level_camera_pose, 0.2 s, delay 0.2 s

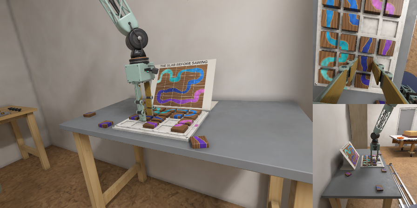R -76 236 738, 0 100 0, -51 0 -86, 50. Base. Camera 1102, -3 25 97, 99 11 0
R481559434500600500449500414050 B500500500

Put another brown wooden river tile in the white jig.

R481559434500600500449500414066
